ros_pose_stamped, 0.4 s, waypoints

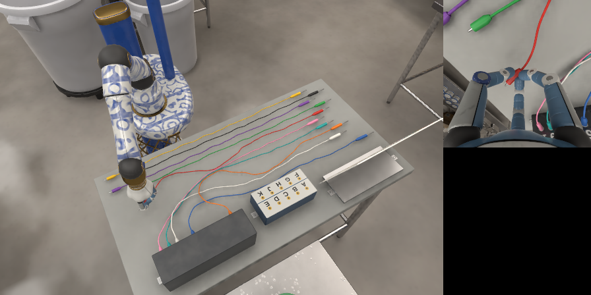R 498 -185 930, -3 -5 -100, 81 58 -5, 6, tips 0 -13 146, 7 8 143, -5 8 143. Base. Camera 1084 -131 2007, -51 24 -83, 47 88 -4
pose: {position: {x: 0.4979, y: -0.1845, z: 0.9303}, orientation: {x: -0.459, y: -0.888, z: 0.031, w: 0.000}}
gripper: {position: 0.0056}
thumb: {thumb_x: 0.0000, thumb_y: -0.0133, thumb_z: 0.1457}
index: {index_x: 0.0068, index_y: 0.0077, index_z: 0.1432}
middle: {middle_x: -0.0045, middle_y: 0.0077, middle_z: 0.1431}
base: {forward: 0.0000, left: 0.0000, turn_left: 0.000}

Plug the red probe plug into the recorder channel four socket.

pose: {position: {x: 0.5525, y: -0.1112, z: 0.9323}, orientation: {x: -0.256, y: -0.966, z: 0.019, w: -0.038}}
gripper: {position: 0.0150}
thumb: {thumb_x: 0.0000, thumb_y: 0.0112, thumb_z: 0.1306}
index: {index_x: -0.0148, index_y: -0.0084, index_z: 0.1245}
middle: {middle_x: 0.0156, middle_y: -0.0095, middle_z: 0.1249}
